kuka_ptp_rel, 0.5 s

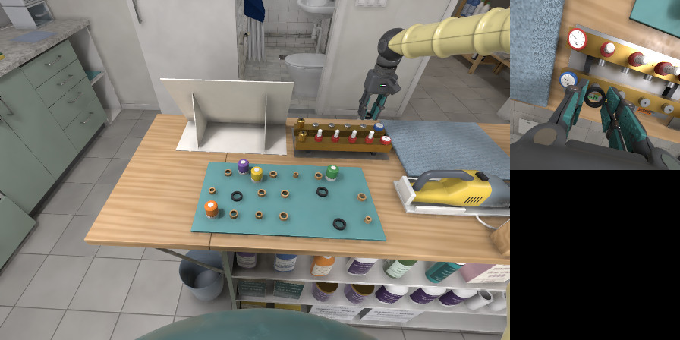R joints 123 37 31 73 -51 -67 18, 888 -447 126, 0 0 -100, 8 100 0, 33. Torso joints 652. Base. Camera 131 -4 622, 70 -3 -72, -4 -100 0

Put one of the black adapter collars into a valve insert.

PTP_REL {A1 -1.96, A2 0.24, A3 0.15, A4 0.41, A5 -0.90, A6 2.04, A7 0.52}
GRIP(23.2)
